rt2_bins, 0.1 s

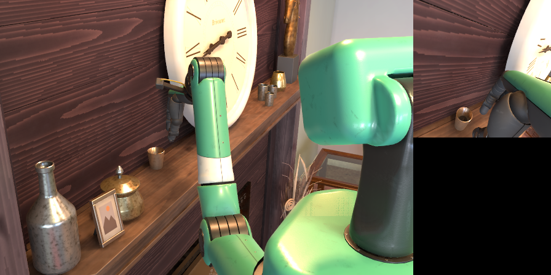R 648 -532 140, 27 0 -96, 63 -76 18, 15, tips 21 33 153, 23 83 154, 9 54 93. Camera -2 390 580, 47 -80 -38, -86 -51 1

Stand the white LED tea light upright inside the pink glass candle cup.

0 117 129 130 121 123 138 222 128 128 128 128 128 128 128 128 128
